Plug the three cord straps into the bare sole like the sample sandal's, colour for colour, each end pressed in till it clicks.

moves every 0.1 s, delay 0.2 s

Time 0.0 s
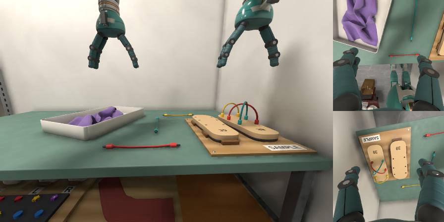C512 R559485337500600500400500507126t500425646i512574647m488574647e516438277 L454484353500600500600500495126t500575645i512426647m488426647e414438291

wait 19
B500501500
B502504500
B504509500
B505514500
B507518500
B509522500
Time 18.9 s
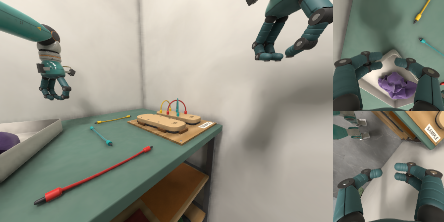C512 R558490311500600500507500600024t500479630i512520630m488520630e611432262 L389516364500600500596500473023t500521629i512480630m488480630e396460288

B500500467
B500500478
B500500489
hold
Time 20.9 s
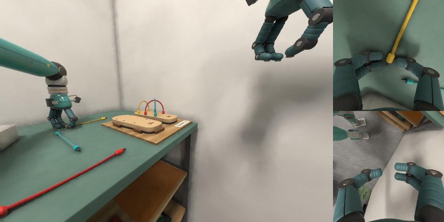C512 R558490311500600500507500600024t500479630i512520630m488520630e612432260 L390547365500600500596500472023t500521629i512481630m488480630e398475292

Li500499501m500499501
hold
Lm500499502
Li500499502
hold
Lt500496501i500503502m500503502
L502502500t500495501i500504501m500504501
L503501501t500495500i500505500m500505500
L503502500t500496500i500505500m500505500
L502503500t500497500i500505500m500505500
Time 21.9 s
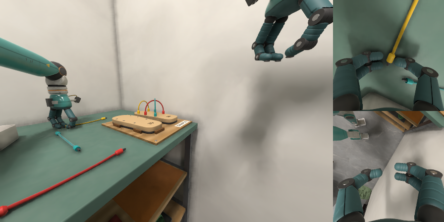C512 R558490311500600500507500600024t500479630i512520630m488520630e612432260 L390546365500600500596500472019t500518630i512482631m488482631e398475292

Li500505500m500505500
Lt500497500i500505500m500505500
Lt500502500i500502500m500505500
L500502500t500497498i500502499m500502499
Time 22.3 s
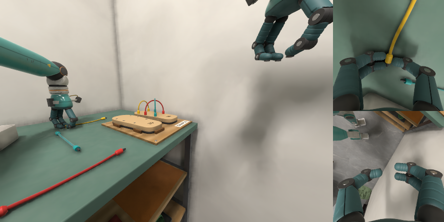C512 R558490311500600500507500600024t500479630i512520630m488520630e612432260 L390547365500600500596500472010t500514629i512488630m488488630e398475292

L500497500t500492495i500506497m500505497
L500490499t500488492i500508495m500507495
L500475498t500489493
L501463497t500489494i500510495m500509496
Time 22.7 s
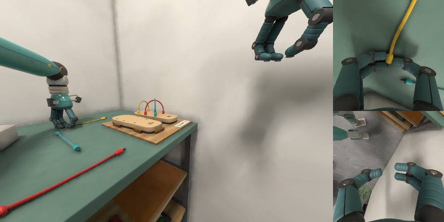C512 R558490311500600500507500600024t500479630i512520630m488520630e612432260 L391546365500600500596500472007t500514629i512489630m488490630e398475292

L501458497
L501459496
L502460495
L504460493
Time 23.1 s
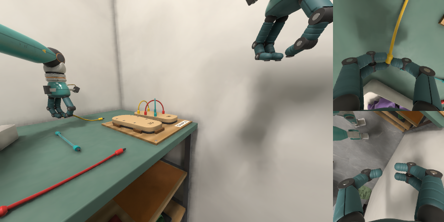C512 R558490311500600500507500600024t500479630i512520630m488520630e612432260 L391533364500600500596500472005t500512628i512490630m488491630e396467290

L506460491
L506461489
L508462488e495476489
L509462487e495479488
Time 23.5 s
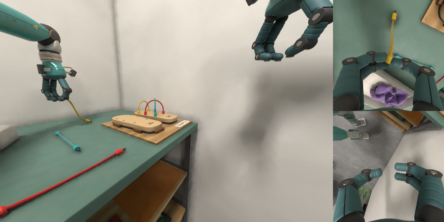C512 R558490311500600500507500600024t500479630i512520630m488520630e612432260 L392515361501600500596500472005t500513628i512490630m488491630e393458286

L510462486e494483489
L509465486e497484490
L507473489
L505483493
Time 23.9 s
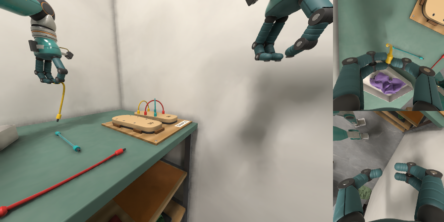C512 R558490311500600500507500600024t500479630i512520630m488520630e612432260 L396499355501600500596500472005t500513628i512490630m488491630e390450282

L503490497500500501500
hold
hold
hold
